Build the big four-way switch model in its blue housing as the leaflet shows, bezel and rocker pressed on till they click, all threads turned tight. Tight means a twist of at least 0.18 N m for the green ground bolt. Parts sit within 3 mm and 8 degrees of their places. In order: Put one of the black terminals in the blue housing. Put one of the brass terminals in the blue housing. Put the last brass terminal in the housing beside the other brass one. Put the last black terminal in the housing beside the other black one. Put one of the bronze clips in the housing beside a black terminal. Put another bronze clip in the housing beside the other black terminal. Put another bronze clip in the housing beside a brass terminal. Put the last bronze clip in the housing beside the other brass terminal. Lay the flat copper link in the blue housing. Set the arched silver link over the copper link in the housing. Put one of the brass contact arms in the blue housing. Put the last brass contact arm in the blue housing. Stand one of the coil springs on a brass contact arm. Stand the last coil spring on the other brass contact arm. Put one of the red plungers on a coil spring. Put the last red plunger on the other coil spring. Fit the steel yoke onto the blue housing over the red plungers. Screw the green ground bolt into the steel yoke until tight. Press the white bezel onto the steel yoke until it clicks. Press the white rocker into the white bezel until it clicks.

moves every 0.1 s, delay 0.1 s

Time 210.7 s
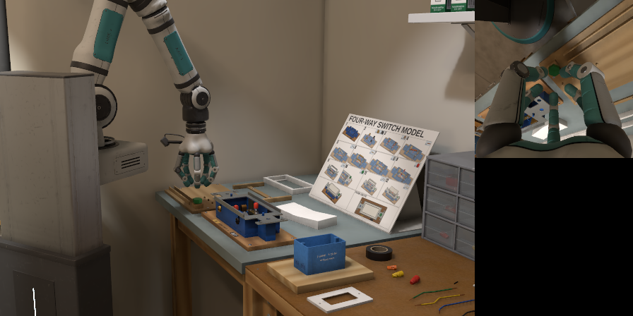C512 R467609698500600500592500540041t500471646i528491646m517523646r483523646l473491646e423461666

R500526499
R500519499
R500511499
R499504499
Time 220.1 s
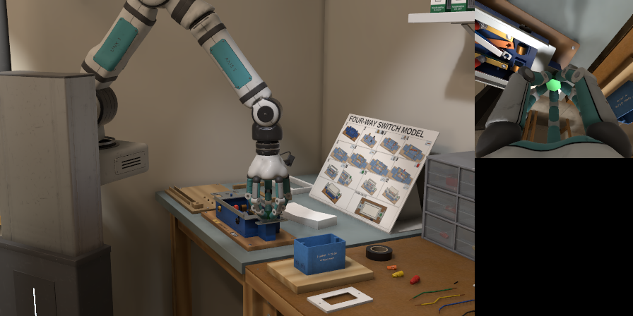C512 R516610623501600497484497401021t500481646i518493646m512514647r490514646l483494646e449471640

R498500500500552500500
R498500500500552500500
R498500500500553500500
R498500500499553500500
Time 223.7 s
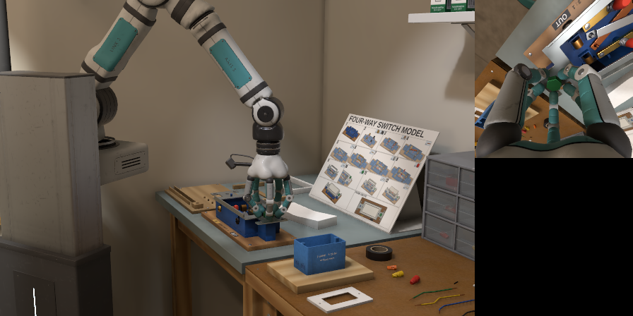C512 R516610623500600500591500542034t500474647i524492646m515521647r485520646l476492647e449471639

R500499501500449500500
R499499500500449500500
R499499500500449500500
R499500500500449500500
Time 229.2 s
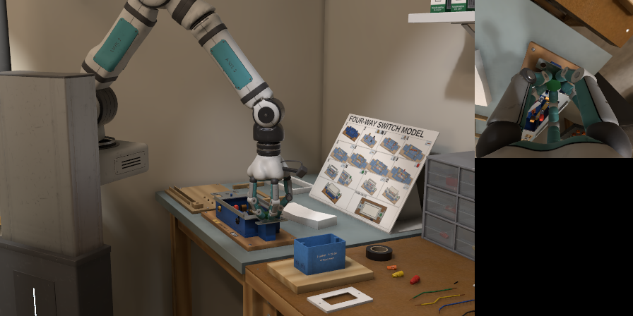C512 R516610623500600500400500504025t500481648i519494647m513516647r487517647l481493647e450472639

R498499501500479500500t500493499i506499499m503506499r496506499l494499499
R498499501500459500500t500492499i508498500l493499499
R499499500500449500500t500494499i506498500m501503500r498504500l495499500
R499499500500448500500t500499500i502499501r500501501l498500501
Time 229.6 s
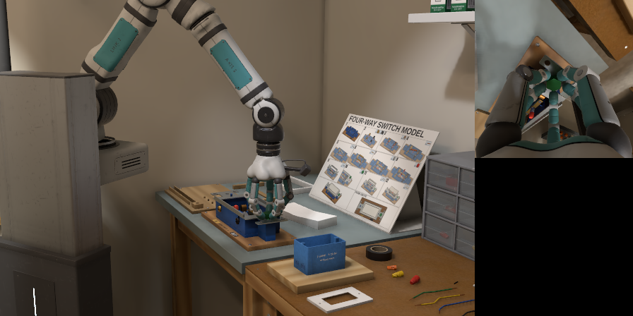C512 R516610624500600500404500474034t500475647i523493646m515520646r484521646l477492646e450472639

R499499500500448500500r501499501l500501501
R498499500500447500500l500504500
R497500500500447500500l497507501
R498500500500447500500
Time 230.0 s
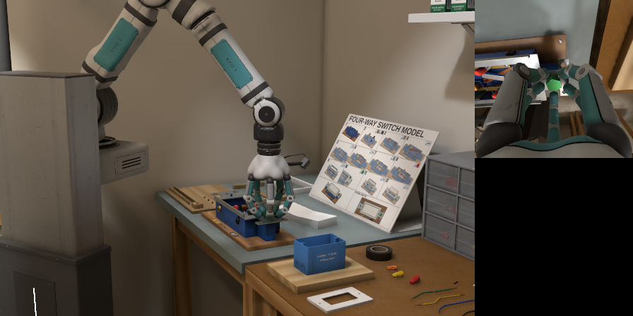C512 R516610624500600500450500413036t500474646i525492647m515521646r484522647l478491646e450472639

R499500500500447500500l499501500
R499499500500447500500
R499499500500447500500l500499500
R495500500500447501500
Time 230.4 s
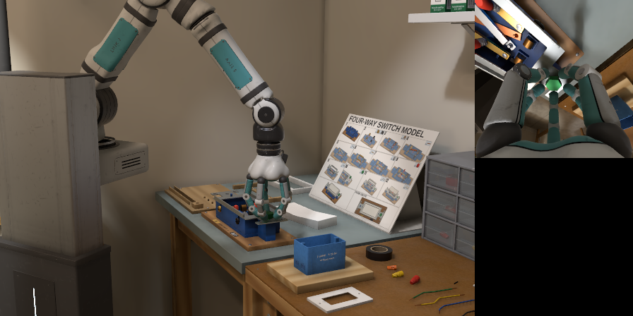C512 R517610624501600500527500404036t500473647i525492647m515521646r485521647l476493646e450472639

R491500498500446501500t500501500
R497499499500447500500
R500500501500447500500
R500500501500447500500
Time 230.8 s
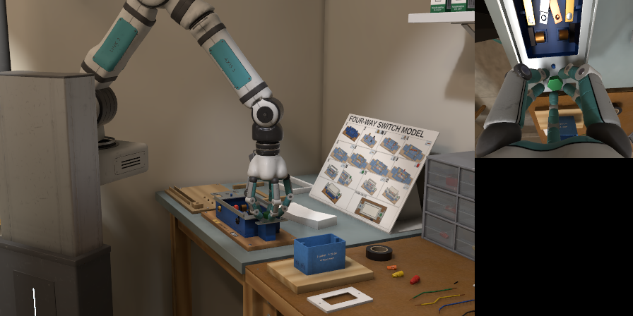C512 R516610623500600500587500451035t500475647i525492647m515521646r485521647l475492647e449472639

R500499500500447500500
R499499500500447500500
R497499500500447500500i497497500
R496499499500447500500
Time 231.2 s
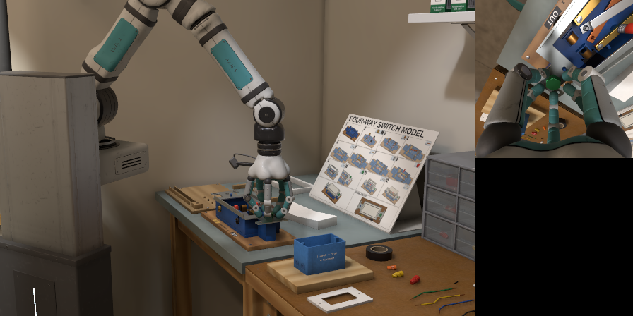C512 R517610624500600500596500528035t500475647i527501646m515521646r485521647l475492647e450472639

R497500500499447500500i500494501
R499500500499447500500i500497500
R500499501500447500500
R500499500500447500500
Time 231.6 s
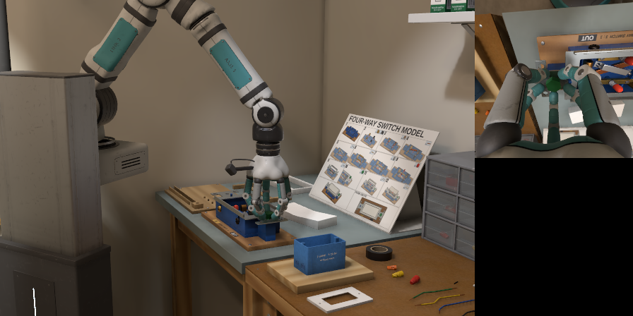C512 R516610623500600500547500588035t500475647i524492647m515521647r485521647l475492647e450472639

R498499500500447500500i500501500
R497500500500447500500m504498501
R498500500500459500500m502500501
R499499500500480500500
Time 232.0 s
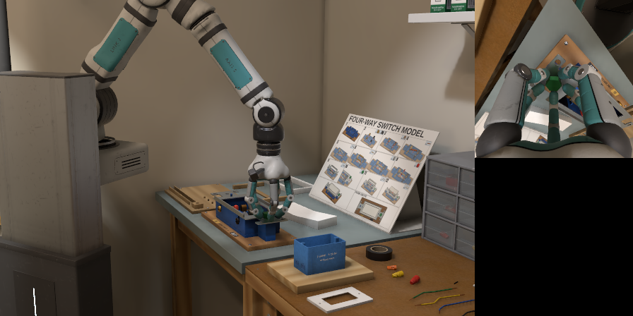C512 R516610623500600500470500595035t500475647i524492646m515520646r485521647l475492647e450472639

hold
hold
hold
R499500501t500504500i497501500m497497500r503497500l504501500
R499501501t500505500i496501500m496496500r504495500l505502500
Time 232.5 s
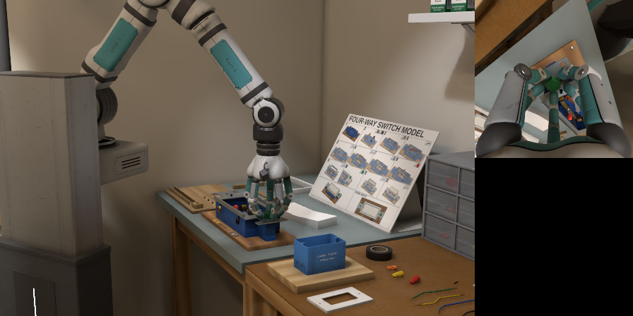C512 R516610623500600500454500589035t500475647i524492646m515521647r485521647l475492647e450472639

Rt500505500i495501500m496495500l505502500
Rt500505500i495502500m496495500r504495500l505502500
Rt500505500i495502500m497495500r504495500l505502500
R499499500500504500500t500500499i495502500m499499499r501499499l501500499
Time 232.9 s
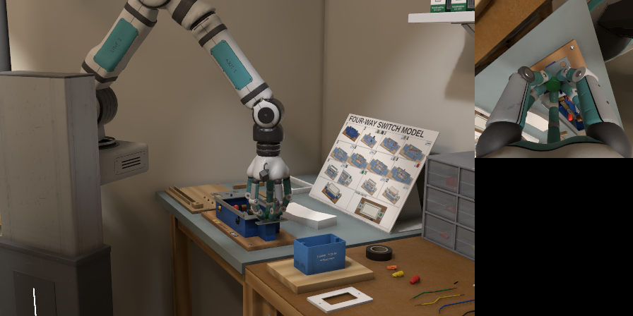C512 R516610624500600500454500589025t500480647i519493647m512517647r488517648l480494647e450472639

R499500500500522500500t500505497i494502496m495493495r505493495l507502496
R499500500500542500500t500513492i483506489m488484488r512483488l518506489
R500499500500552500500t500521488i475509482m482476481r517475481l528508482
R499499500500554500500t500521487i473510481m481475479r518474479l529509480
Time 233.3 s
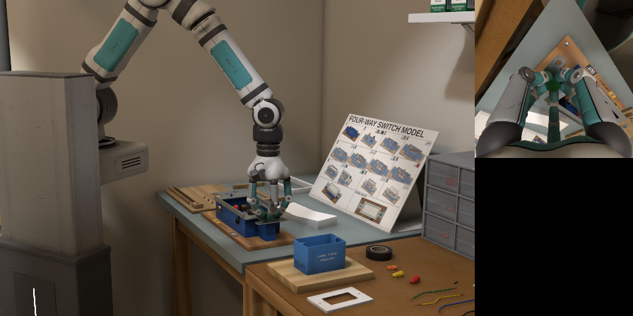C512 R516610624500600500485500599022t500481646i517494646m511515647r489516647l481494647e450472639

R499499500500554500500
R499498500500553500500t500520488
R499498500500552500500
R499498500499552500500i474510481
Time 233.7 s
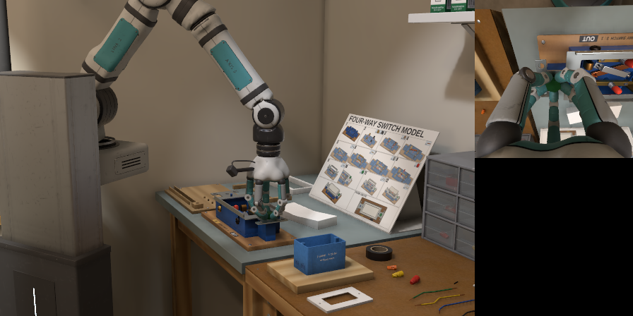C512 R516611624500600501561499580020t500482646i516494646m511514647r489515647l483495646e450472639

R499498499499551500500
R499498499500551500500
R499498499500551500500
R498498499500551500500m480477479l527508481
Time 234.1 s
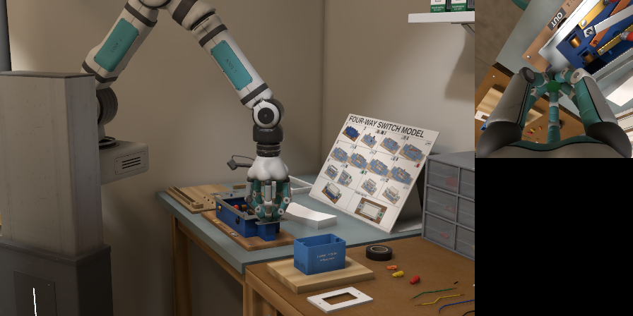C512 R516611624500600500599500515020t500482646i517494646m512514647r489515647l483495646e450472639

R498498499500551500500
R498498499500551500500
R498498500500551500500
R498498500500551500500
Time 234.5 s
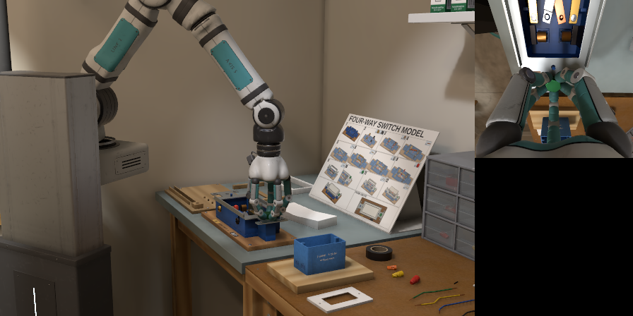C512 R517611624500600500582500443020t500482646i517494646m511515647r489515647l483495646e450472639

R498498499500552500500
R498498500500553500500
R498498500500554500500
R498498500500554500500
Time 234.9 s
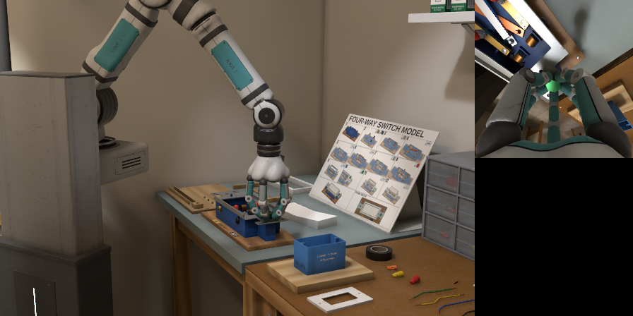C512 R517611624500600499518499402020t500482646i516494646m511515647r489515647l483495646e450472639

R498498500500553500500i474511481m479477479r519476479l527507481
R498498500500553500500
R498498500500554500500
R498498500500554500500
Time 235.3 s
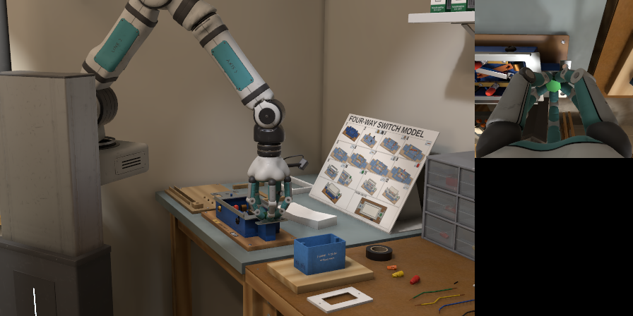C512 R517611623499600500442499419020t500482646i517494646m511515647r489515647l483494646e450472639

R498498501500554500500
R498498501500554499500
R498498501500542499500
R498498501500520500500
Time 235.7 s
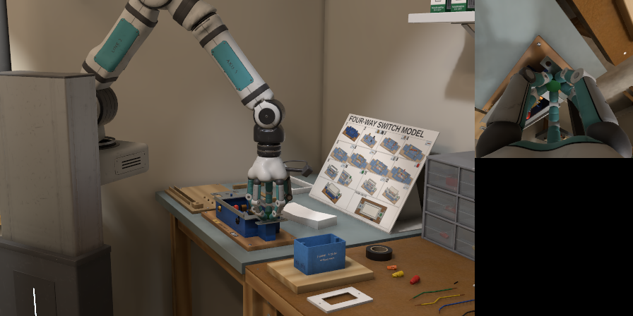C512 R516611623500600500401500486020t500482646i517494646m511515647r489515647l483494646e450472639

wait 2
R499498501500500500500t500515492i480509487m483482486r515481486l521506487
Rt500505497i493503496m494494496r505493496l508502496
Rt500499500i501500500m501500500r500501500l499500500
hold
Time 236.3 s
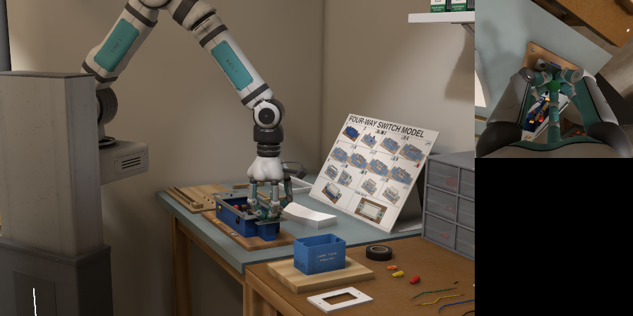C512 R516611623500600500400500504023t500481646i518494646m512516647r488516647l482494647e450472639

R499498500m500500499r500500499
R499498500500496500500t500500499i500500499m500501499r500500499l500500499
R499498500500478500500t500497499i502499499m501502499r498502499l498499499
R499498501500458500500t500494499i505499499m503505499r497504499l495498499
R499499501500449500500t500494500i505499500m502504500r497505499l494499500
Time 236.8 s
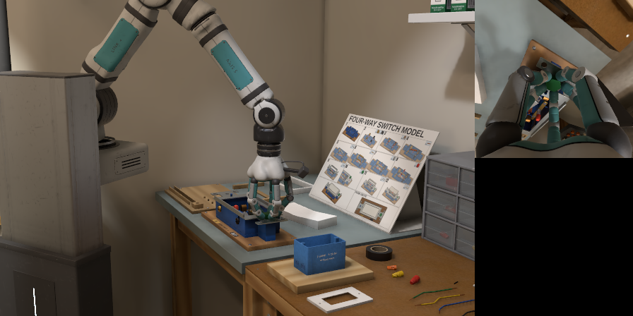C512 R516610623499600500400499490026t500479646i519493646m513517646r487517647l480493646e450472639

R499499500500448500500t500497501r498503501l496499501
R499499500500447500500i502500501r500501501l499500501
R497500500500447500500
R496501500500447500500l497504501
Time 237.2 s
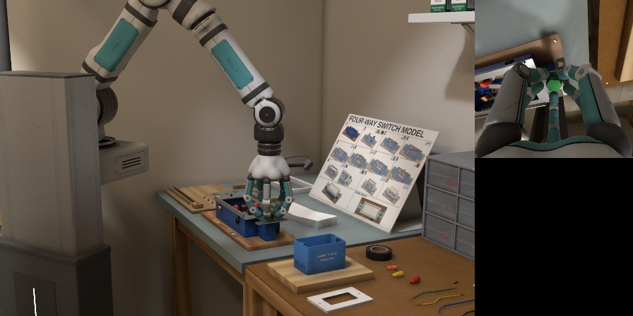C512 R517610624500600499436499423036t500474646i524492646m515521646r484521647l478488646e450472639

R498500500500447500500l496502501
R499499500500447500500l499501500
R500499500500448500500
R499499500500448500500l500499500
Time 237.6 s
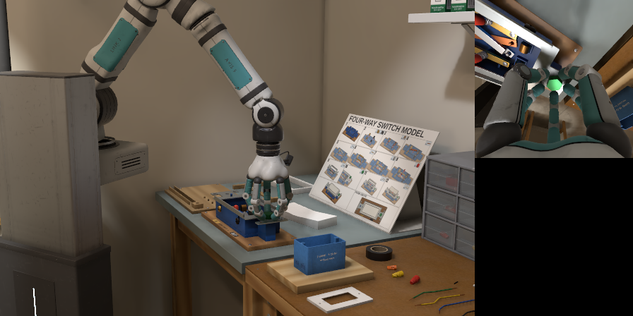C512 R516610624500600500510499400035t500474647i524492647m515521646r485521647l475493647e450472639

R495500500500447501500
R490501498500446502500t500501500
R496500499500447500500
R500500500500447500500
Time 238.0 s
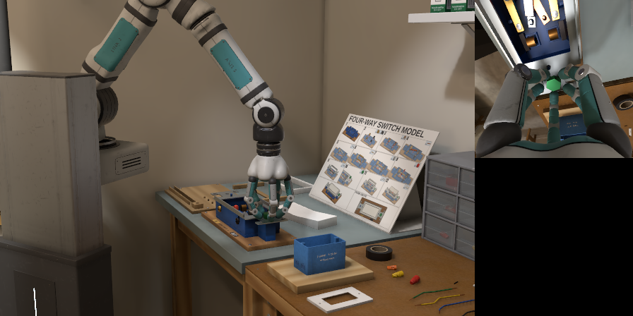C512 R516610624500600500577500436034t500475646i524492647m515521646r485521647l475492647e450472639

R501499501500447500500
R500499501500447500500
R498499500500447500500
R497500500500447500500i499496500
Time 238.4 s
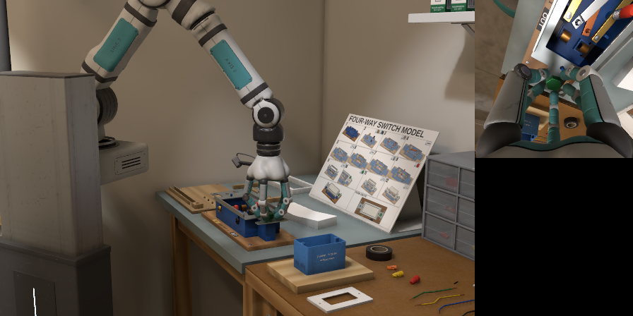C512 R517610624501600500598499520034t500475647i527500646m515521646r485521647l475492647e450472639

R496499499499447500500i497489501
R495499499499446501500i497483502
R498500500500447500500
R500500500500447500500i501499500
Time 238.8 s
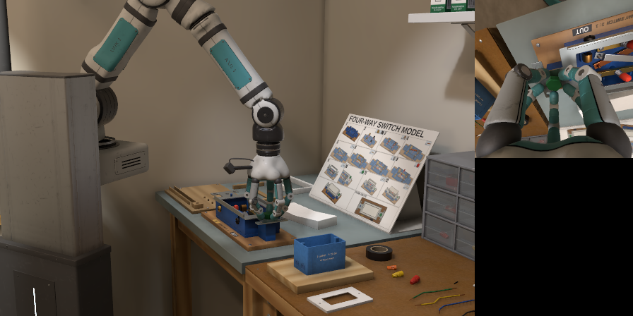C512 R516610623500600500563500578035t500475647i523492646m515521646r485521647l475492647e450472639

R499499500500447500500i501502500
R498500500500447500500m503497500
R496500500500447500500m506495501
R495499499499460500500i500501500m510493501
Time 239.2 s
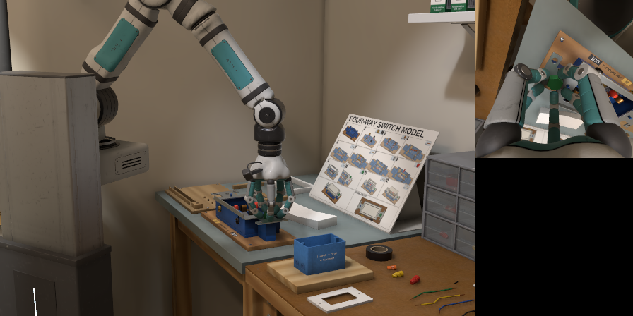C512 R517610624500600501480499598036t500475647i524492647m502527645r485521647l475492647e450472639

R495500498499481500500m513496503
Rm506499501
Rm502500500
R500499501m499501500
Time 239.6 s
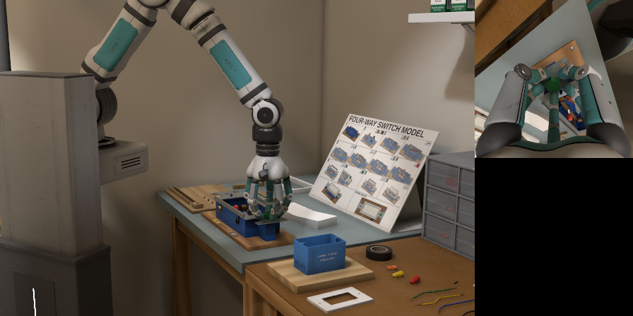C512 R516610623500600500455500589035t500475647i524492647m516520647r485521647l475492647e450472639

hold
hold
R500499500
hold
R500499501
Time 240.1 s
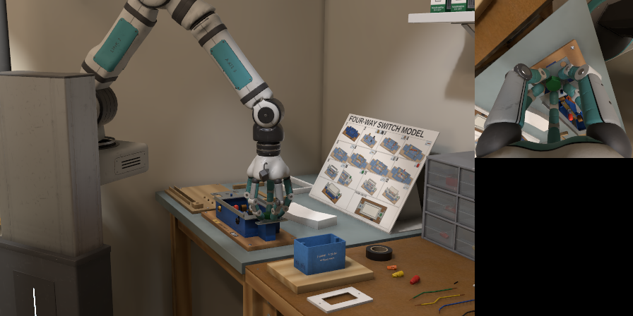C512 R516610624500600500455500589035t500475647i524492647m515521647r485521647l475492647e450472639

hold
hold
R499500500t500503500i498501500m499498500r501498500l502501500
Rt500505500i495502500m497495500r503495500l505502500
R499500500t500505500
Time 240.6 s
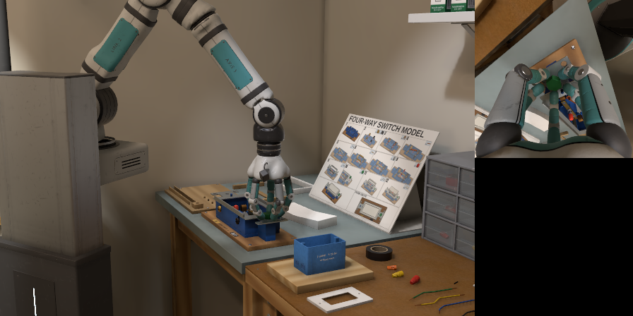C512 R517610624500600500455500589033t500476647i523492647m514520647r486520647l476492647e450472639

Rt500505500i495501500m497495500r503495500l505502500
Rt500505500i495501500m496495500r503495500l505502500
R499499500500504500500t500501500i499500500m500499500r504495500l505502500
R499500500500521500500i500500499m500500499r501499499l505502500
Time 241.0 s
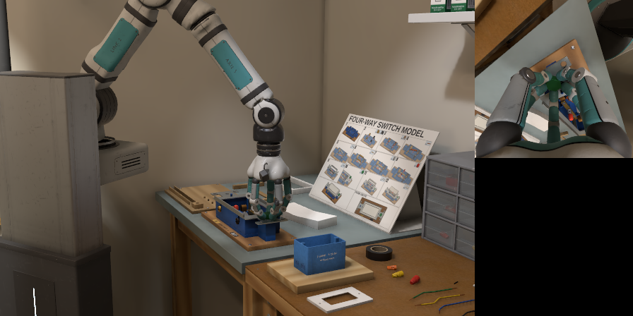C512 R516610624500600500455500590023t500481648i519493648m512517648r488516648l481494647e450472639

R499500500500540500500t500507497i492503496m494492495r505493495l507502496
R499500500500549500500t500515492i481507489m486483488r511484488l517504489
R499500500500550500500t500522488i471511482m481475481r517476481l526507482
R499499500500550500500t500522486i471511480m481473479r518475479l528507480
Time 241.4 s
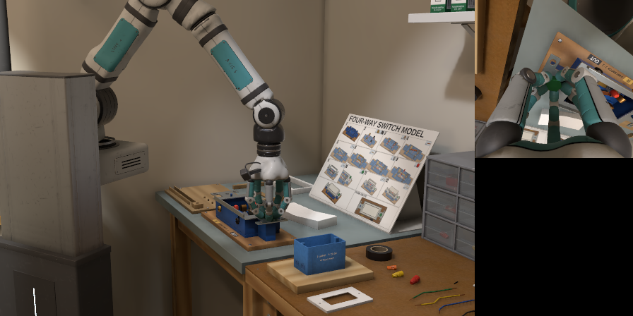C512 R517611624500600500512500599021t500482647i518493646m511516647r490515647l483495646e450472639

R499499501500551500500l527507481
R499499501500551500500m483474479
R499499501500551500500i472512480
R499499501500551500500
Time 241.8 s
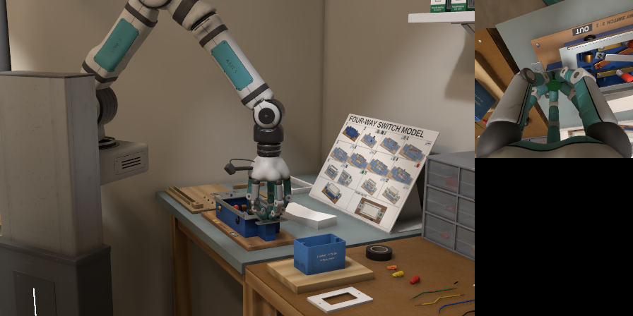C512 R517611624500600500577500564019t500483647i517493646m510516647r490514646l484495646e450472639

R499499501500550499500
R499499501500550499500
R499499501500551500500m484473480
R499499501500551500500
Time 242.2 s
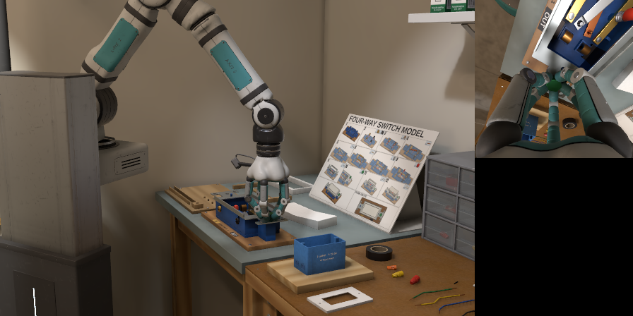C512 R516611623500600500600500493019t500483646i517493646m510516647r489514646l484495646e450472639

R499499501500551500500
R500499501500551500500
R500499501500549500500
R500499501500540500500i473513480m484473480r517476480
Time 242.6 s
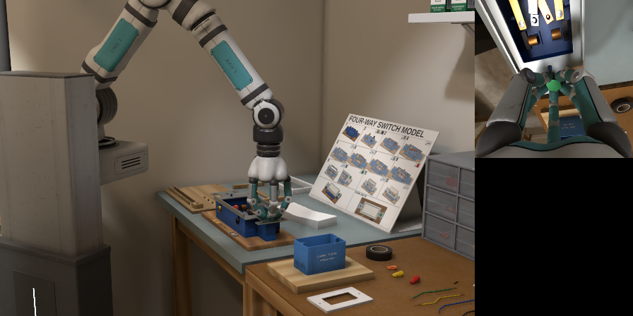C512 R516611624500600500567500426019t500483646i517493646m510516647r490514646l484495646e450472639

R500499501500531500500
R500499501500528500500i473515480r516475480l527504481
R500499501500527500500
R500499501500527500500
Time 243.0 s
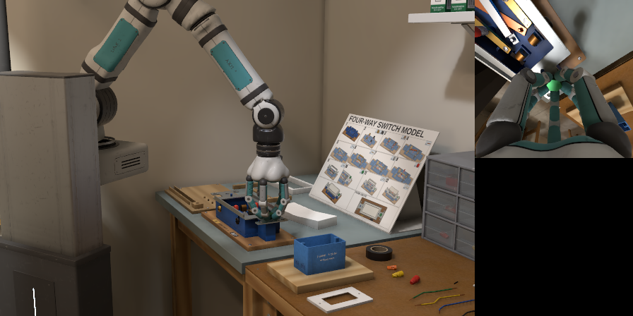C512 R516611624500600500521500402020t500483646i517492646m512515647r492515646l484497646e450472639

R501499501500527500500i474517480r514474481l527502482
R501499501500527500500i474518480m480475480r513473481l527501482
R501499500500527500500
R501499500500527500500i474521479m478477479r510472480l526498482
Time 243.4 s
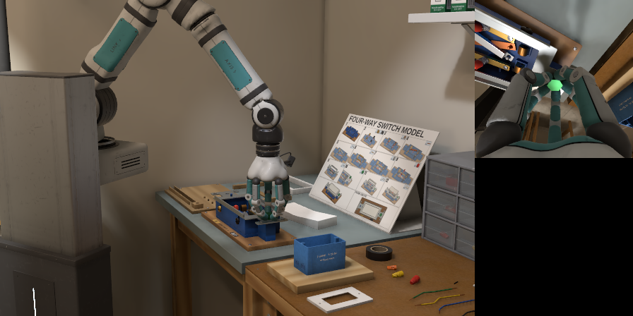C512 R516611624500600500487500401020t500482647i517490647m515513647r494516646l485498645e450472639

R502499500500526500500
R502499500500521500500i474524478m475479479r507471481l526495483
R502499499500514500500t501522486i475525478m474480479r506471481l525494484
R502499499500511500500t501522486i475527478m472480479r504470481l525493484
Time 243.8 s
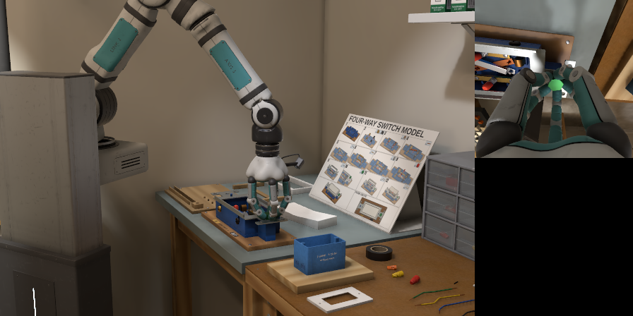C512 R516611624500600499458500409020t500482647i517488647m517512647r496516646l486499645e450472639

R502499499500511500500
R502499499500511500500t501522487i475528478m471481479r503469481l526491485
R501499499501511500500t501522486i475528477l527489484
R500499499501511501500t502522486r503467480l529487483
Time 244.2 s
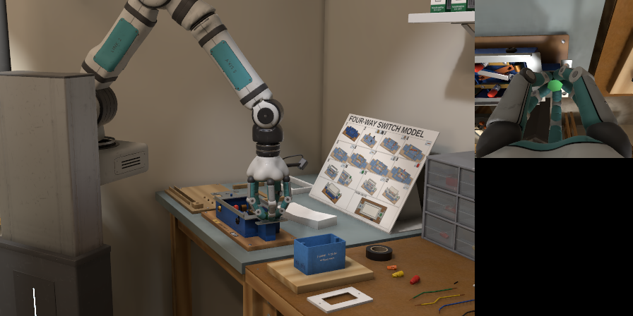C512 R516611624500600499446500416020t500482647i516490646m515512647r495517646l483500645e450472639

R500499500500511501500t502523486i477521480m474484480l531486481
R499499501499511500500t502523486i477517481m474485481r503468480l532486480
R499499501500511499500t502523486m473486481r503467480l533485480
R500499501500510500500t502523486i477517481r502467480
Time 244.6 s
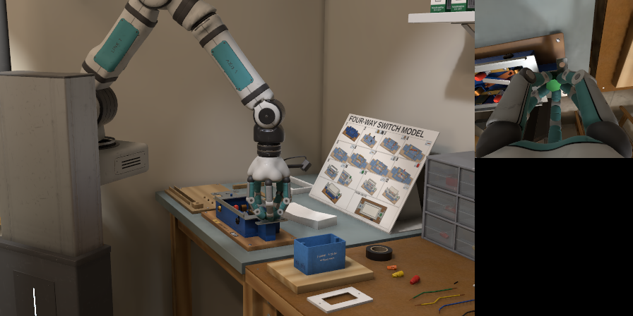C512 R516611623500600500435500424018t500482647i517498646m513510646r495516646l482500646e450472639

R500499501500512500500t502523486i477517481m473487482
R499499502499518500500t502523486m472488482r501467480
R499499502499525500500t502523486m472489482l534484480
R499499502500529500500t502523485i478519481m471490482l534483479
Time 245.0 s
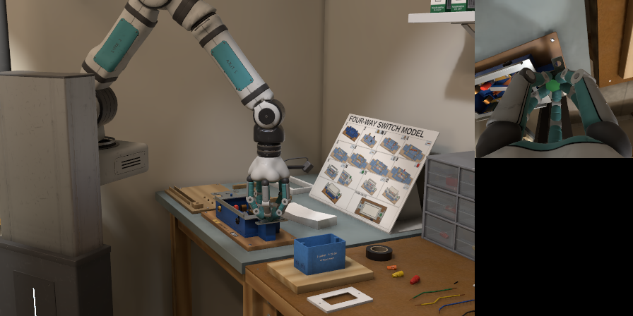C512 R516611623500600500422500438017t500482647i516495646m513509646r496516646l481502646e450472639

R499499502500528500500t502523485m471491482r500466479
R499499501500491500500t502523485i479522481m470493482l534479479
Rt502523486i480523481l534478480
Rt502523486i480522482
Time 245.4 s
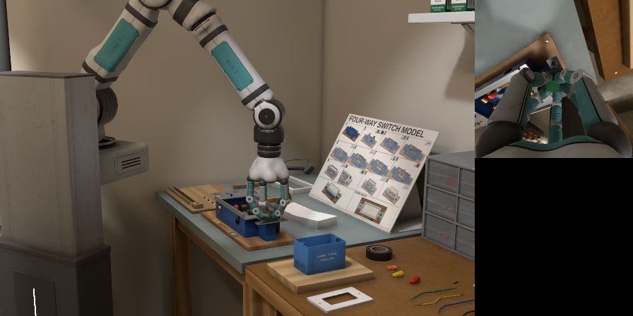C512 R517611623500600500418500443017t500482646i515496645m511509645r495516646l480503645e450472639

Rt502523486i481520483m472491483r501465479
Rt502523486
Rt501513493i488512491m485492491r504479489l523490490
Rt500501499i499501499m498500499r500498499l502499499
R498500502t500499500i501500500m500501500r499500500l499500500
Rr499500500
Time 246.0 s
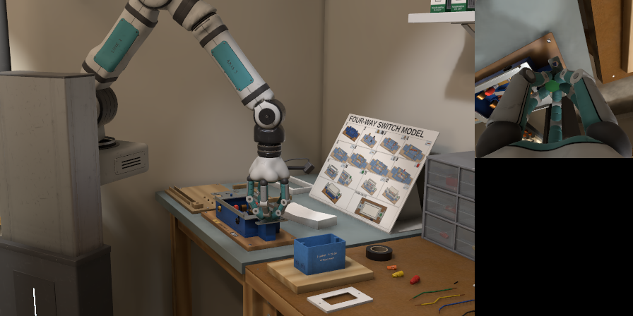C512 R517611623500600500418500443019t500481647i516494646m513510646r495517646l479504646e450472639

Rm499501500r498500500l499499500
Rt500499499i500501499m499501499l499498500
R499498502t500495499i504500499m501504499r496503499l496497500
R498492502t500491500i509498500m503511500r490506500l492493501
R499483501t500489500i514496500m506516500r487510499l491489501
